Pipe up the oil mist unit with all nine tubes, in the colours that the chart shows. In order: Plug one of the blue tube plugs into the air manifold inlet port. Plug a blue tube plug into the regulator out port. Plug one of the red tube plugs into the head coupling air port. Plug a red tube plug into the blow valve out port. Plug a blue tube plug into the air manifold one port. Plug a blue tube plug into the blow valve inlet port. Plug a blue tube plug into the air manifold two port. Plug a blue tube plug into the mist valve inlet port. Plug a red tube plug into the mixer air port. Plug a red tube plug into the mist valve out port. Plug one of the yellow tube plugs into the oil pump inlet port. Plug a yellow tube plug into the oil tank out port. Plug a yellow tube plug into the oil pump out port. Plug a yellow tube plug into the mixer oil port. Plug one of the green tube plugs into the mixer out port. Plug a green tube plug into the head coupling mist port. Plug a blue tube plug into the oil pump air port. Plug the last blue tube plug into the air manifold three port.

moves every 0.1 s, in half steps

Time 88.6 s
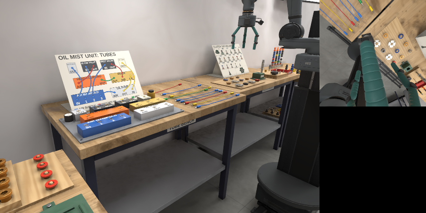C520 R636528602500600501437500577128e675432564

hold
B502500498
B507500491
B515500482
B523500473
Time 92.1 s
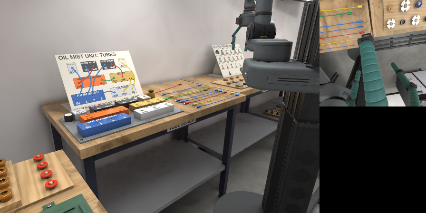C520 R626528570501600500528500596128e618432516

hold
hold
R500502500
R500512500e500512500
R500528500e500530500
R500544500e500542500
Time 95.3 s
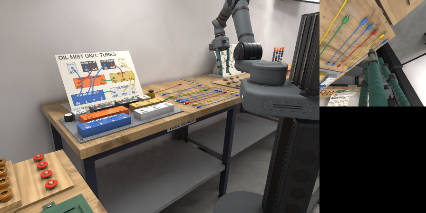C520 R596559570507592462582516554032e598467545

R450516500484532492500
R447514499484532492500
R447514499484532492500
R448516501484532492500
R448516501484532492500
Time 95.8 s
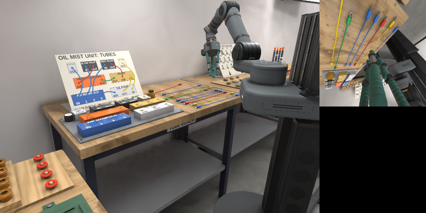C520 R582563570501585447596515525028e592477556

R447514499484534492500
R447514499484534492500
R448516501484532492500
R450516503482532493500
R447516502484532492500
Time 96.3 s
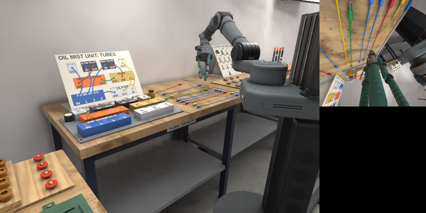C520 R569567570491577437600508496028e587489565

R448516501484532492500
R447518499484534492500
R450518503484534492500
R448518504484534492500
R448518504484532492500
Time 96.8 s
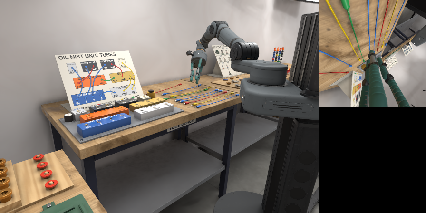C520 R554572570475566430592495462028e584500569

R447518502484532492500
R448518504484534492500
R450520503486534491500
R450520503486534491500
R448520504484534492500
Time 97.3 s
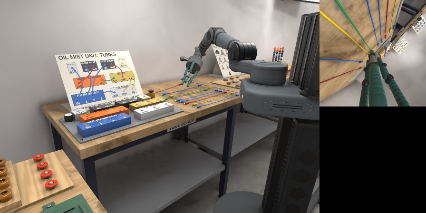C520 R540577571458558430576480438028e581508571

R449520505484534492500
R449520505486532491500
R449518505486532491500
R451518504486532491500
R454518505487532492500
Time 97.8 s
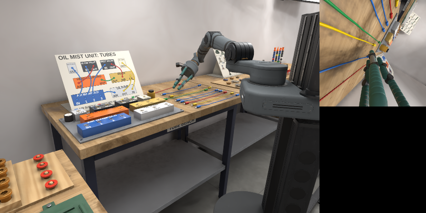C520 R526582572443552436553464423028e577513570

R461516504488526494500
R472512503491520494500
R485506504
R496502501
hold
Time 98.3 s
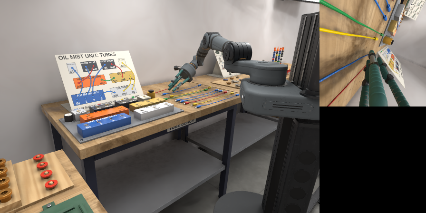C520 R519585573436550442540457419028e575514568

hold
R480506487
R462514473
R453516467
R460516473
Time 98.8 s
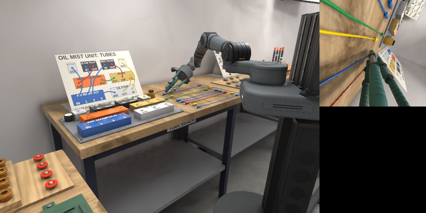C520 R513587568436550442540457419028e571514566

R475514484
R488512491
R498510497
R499512498
hold
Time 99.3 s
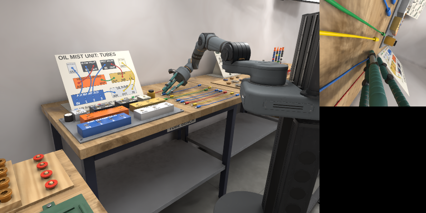C520 R510589566435549442540457419028e568515565

hold
R500504503
R502500506500500497494
R502502509
R502506506500500500494
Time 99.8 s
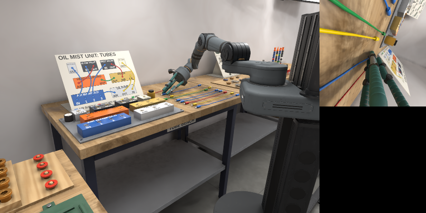C520 R510589567436550442540456419022e568516565

R501506502
R502506499
R502506499502500499500
hold
hold
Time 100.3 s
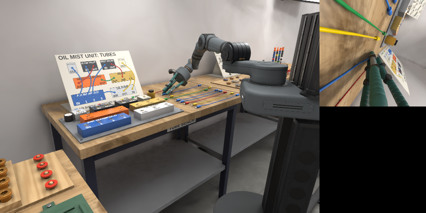C520 R510589567435549442540457419020e568516565

R502506499500500497490
R503506500500500497490
R502506499499500498482
hold
hold
